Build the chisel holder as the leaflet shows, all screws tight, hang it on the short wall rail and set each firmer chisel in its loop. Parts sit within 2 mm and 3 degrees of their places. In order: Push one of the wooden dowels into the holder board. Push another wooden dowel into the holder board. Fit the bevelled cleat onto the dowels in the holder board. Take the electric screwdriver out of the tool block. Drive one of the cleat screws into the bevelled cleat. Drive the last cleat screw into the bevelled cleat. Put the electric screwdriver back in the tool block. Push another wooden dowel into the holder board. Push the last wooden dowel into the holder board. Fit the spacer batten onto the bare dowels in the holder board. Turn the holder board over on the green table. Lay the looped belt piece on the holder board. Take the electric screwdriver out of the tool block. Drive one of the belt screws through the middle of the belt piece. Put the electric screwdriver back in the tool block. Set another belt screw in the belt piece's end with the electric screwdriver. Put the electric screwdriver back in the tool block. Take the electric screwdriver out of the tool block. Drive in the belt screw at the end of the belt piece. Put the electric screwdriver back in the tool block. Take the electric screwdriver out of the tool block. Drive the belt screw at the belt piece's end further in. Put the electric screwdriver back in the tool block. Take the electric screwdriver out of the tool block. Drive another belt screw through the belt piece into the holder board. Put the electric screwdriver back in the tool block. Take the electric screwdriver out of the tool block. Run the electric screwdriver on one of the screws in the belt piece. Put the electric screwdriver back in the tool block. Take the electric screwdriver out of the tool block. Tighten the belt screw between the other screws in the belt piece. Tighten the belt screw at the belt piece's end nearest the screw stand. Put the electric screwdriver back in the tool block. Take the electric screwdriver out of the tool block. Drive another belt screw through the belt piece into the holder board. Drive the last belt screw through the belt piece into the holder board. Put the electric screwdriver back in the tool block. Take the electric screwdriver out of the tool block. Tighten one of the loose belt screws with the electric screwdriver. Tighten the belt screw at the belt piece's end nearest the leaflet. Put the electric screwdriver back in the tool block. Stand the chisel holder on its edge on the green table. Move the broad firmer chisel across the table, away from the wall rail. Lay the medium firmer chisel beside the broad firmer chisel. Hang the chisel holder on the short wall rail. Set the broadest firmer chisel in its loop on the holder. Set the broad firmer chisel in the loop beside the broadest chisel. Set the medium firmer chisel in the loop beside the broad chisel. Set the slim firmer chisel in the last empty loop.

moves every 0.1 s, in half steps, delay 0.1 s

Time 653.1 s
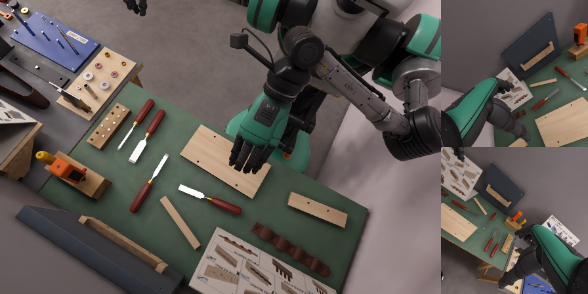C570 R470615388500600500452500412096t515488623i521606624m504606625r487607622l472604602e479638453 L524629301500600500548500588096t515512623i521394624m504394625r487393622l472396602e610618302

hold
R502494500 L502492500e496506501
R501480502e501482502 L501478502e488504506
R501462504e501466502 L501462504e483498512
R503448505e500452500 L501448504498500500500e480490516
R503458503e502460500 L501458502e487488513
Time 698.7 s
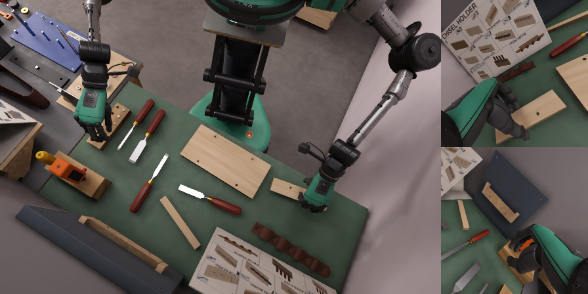C570 R429675323496597474485474405015t515532624i524562625m507562626r490540566l479539559e415652439 L579710284494600502535501594036t513510623i520459616m505460610r489458611l472420609e643640369

hold
Lt500496501i501495504r499490507
L500498500t500497501i501484508r499485508
Li501484507r500485508
Li500485505r500485505
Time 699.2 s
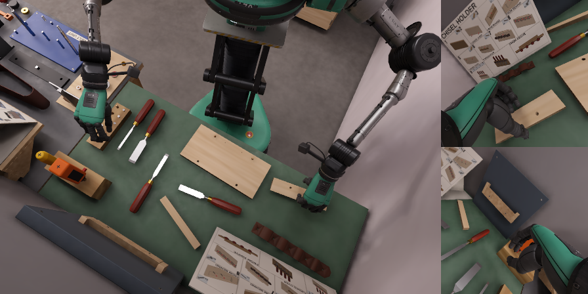C570 R429675322496597475485474405015t515532624i524562625m507562626r490540566l479539559e415652439 L579710284494600502535500594038t513507624i521448622m505460610r488447618l472420609e643640369

Li500490502
hold
hold
hold
hold
L498530500
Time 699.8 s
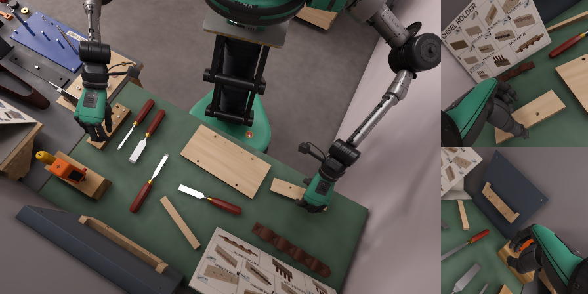C570 R429675322496597475485474405015t515532624i524562625m507562626r490540566l479539559e415652439 L579710284494600502535500594045t513507624i521435625m505460610r488435622l473420609e643640369

L496558501
L498560501
L500540500
L500520500
hold
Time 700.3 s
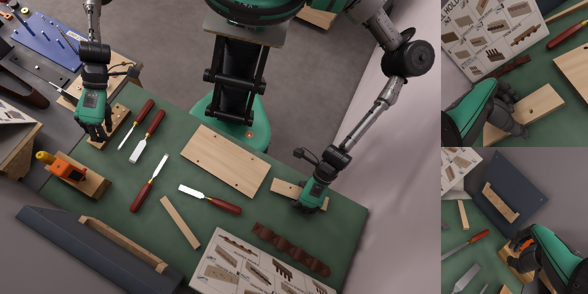C570 R429675322496597475485474405015t515532624i524562625m507562626r490540566l479539559e415652439 L579721284494600502535500594045t513507624i521435625m505460610r488435622l473420609e640644368

hold
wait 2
Lt501500500i501505499r499505498
Lt501498500m500499500
Li501505498r499505498
Lt500497500i500505498r500505498
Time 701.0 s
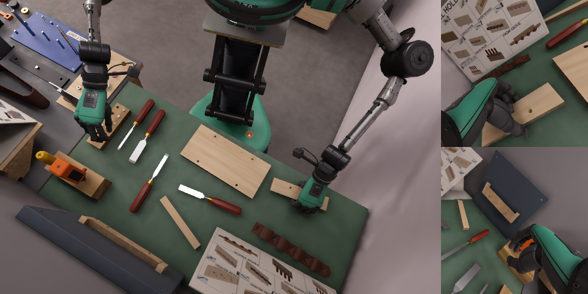C570 R429675322496597475485474405015t515532624i524562625m507562626r490540566l479539559e415652439 L579722284494600502535500594041t514506624i522440624m505460610r487439620l473420609e640645368

Lt501495500i500505498r501505498
Lt501493500i499505498r501505498
Lt501492501i499505498m500501501r501505498
Lt501487501i499505498m500501501
hold
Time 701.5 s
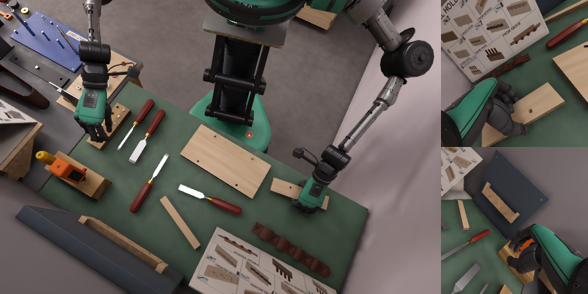C570 R429675322496597475485474405015t515532624i524562625m507562626r490540566l479539559e415652439 L579722284494600502535500594034t515502624i521445622m505461609r488444618l472420609e640645368

Lt500487501
Li500505498m500498502r500504498
Lm500497503
L500498500m500496503
L500490500
L500476500
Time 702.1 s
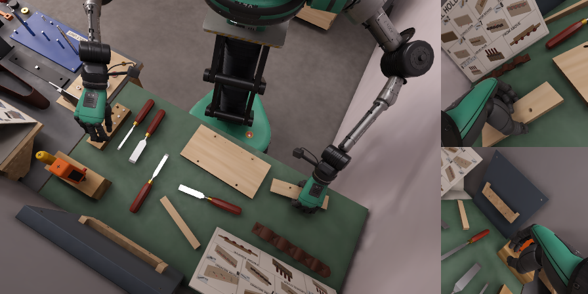C570 R429675322496597475485474405015t515532624i524562625m507562626r490540566l479539559e415652439 L579722284494600502535500594033t515500625i521444622m505461609r487444618l472420609e640645368

L500450500
L502434500
L501450502
L501480502
hold
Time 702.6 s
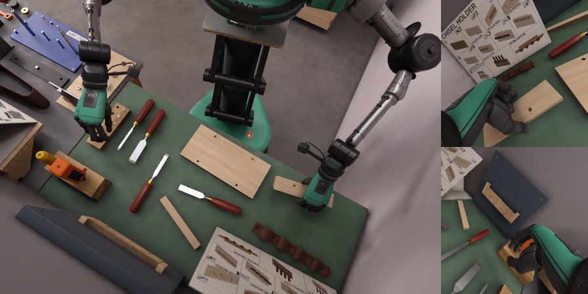C570 R429675322496597474485474405015t515532624i524562625m507562626r490540566l479539559e415652439 L579711284494600502535500594032t516499625i521444622m505460609r487444618l472420609e643640369

hold
hold
hold
R538518505498488500500 L464496524500504500500
R576536507496474499500 L427494549500508498500
R594546509496468499500 L408494561501510496500e486512489
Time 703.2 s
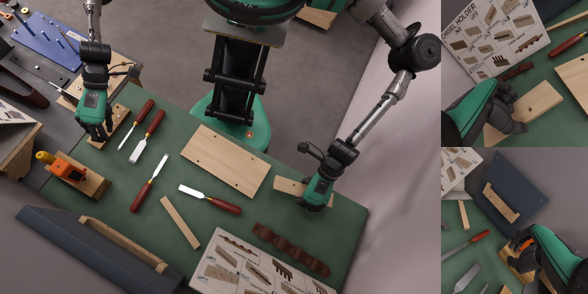C570 R432677323497597474487474404015t515532624i524562625m507562626r490540566l479539559e415652440 L577710286493600502536500593032t516499625i521444622m505460609r487444618l472420609e643641369

R592544509496468499500 L408494561501512496500
R592544509496468499500 L408494559500512498500
R594544509494468499500 L410496559502512499500
R596544510494468499500 L412496560502510499500
R594546511496468499500 L412494560501510496500
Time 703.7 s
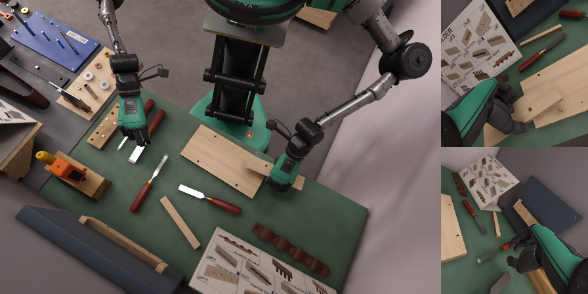C570 R456689325505596471515470406015t515532624i524562625m507562626r490540566l479539559e419658440 L553709301496600503545499589032t516499625i521444622m505460609r487444618l472420609e638646366

R594544509496468499500 L410494559501512496500
R594544509497468497500 L411492557500512498500e452530475
R594544509497468497500 L410492559500512498500e447528473
R588542508497470497500 L415496558500512498500
R556526505496480499500 L434512546500508498500
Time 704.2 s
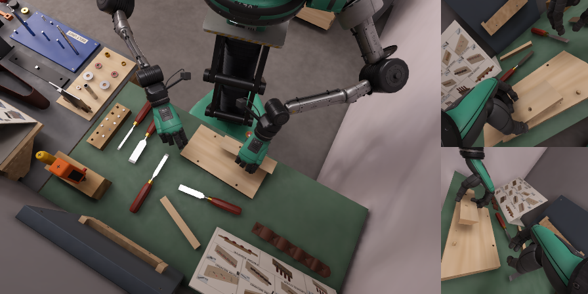C570 R482701327515594471541467415015t515532624i524562625m507562626r490540566l479539559e424666436 L530708317499600504553497585032t516499625i521444622m505460609r487444618l472420609e626654361

L458528529500506498500
R501500502 L480524516
hold
hold
hold
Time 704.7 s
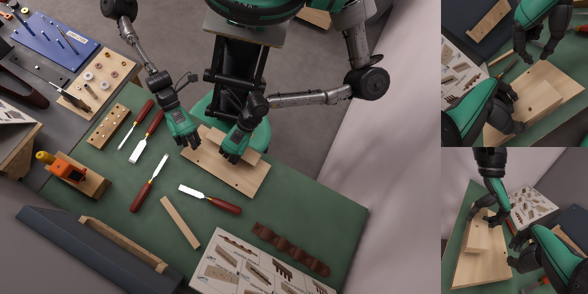C570 R489704328517594470548466419015t515532624i524562625m507562626r490540566l479539559e426667434 L520712324501600504557496582032t516499625i521444622m505460609r487444618l472420609e618660359

hold
L500506500502500500500
L500514500
hold
hold
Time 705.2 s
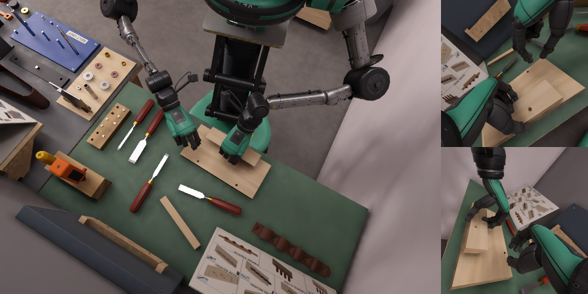C570 R489704328518594470548466419015t515532624i524562625m507562626r490540566l479539559e426667434 L520713324501600505557496582032t516499625i521444622m505460609r487444618l472420609e618660360

L500500500
hold
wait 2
L500500502
L498504501
L498506500
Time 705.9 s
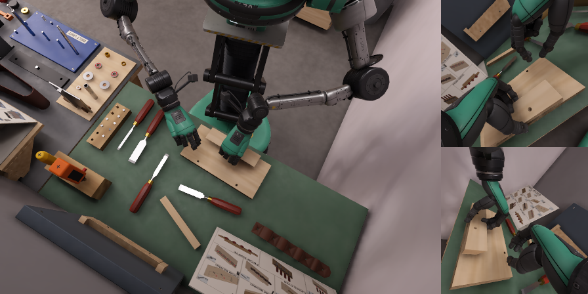C570 R489704328517594470548466419015t515532624i524562625m507562626r490540566l479539559e426667434 L520714324501600505557496582032t516499625i521444622m505460609r487444618l472420609e618660360

L500506500
L502506500
L500506500
L500504500
hold
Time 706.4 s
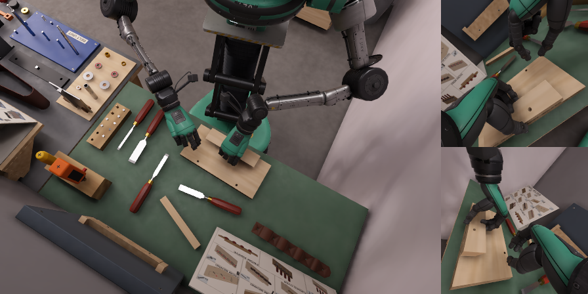C570 R489704328517594470548466419015t515532624i524562625m507562626r490540566l479539559e426667434 L520716324501600505557496582032t516500625i521444622m505461609r487444618l472420609e618661360

hold
Lm500499502
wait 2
L500502500m500498503
L500500500m500497504
Lm500497505
Lm500496506
Lm499495506
Lm499493506
